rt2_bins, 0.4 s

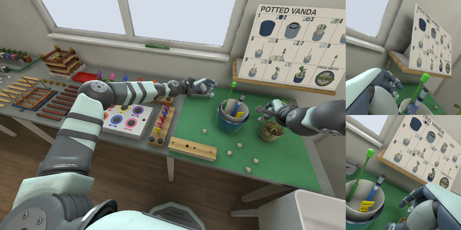R 538 -228 1031, 28 20 -94, 91 -36 19, 22, tips 13 14 104, 13 60 105, 5 36 62, -8 34 55. L 638 -53 1026, -12 -96 -26, -99 12 0, 21, tips 14 -16 90, 14 -62 92, 5 -37 63, -8 -34 56. Base. Head 15 51. Camera 128 19 1445, 60 16 -78, 25 -97 0

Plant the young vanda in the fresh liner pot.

0 119 104 134 155 117 79 255 129 137 126 129 116 124 128 128 127 128 128 128 128 128 128 128 128 128 188 128 128 128 128 128 128 128 128 128 128 128 128 128 128 128 128 128
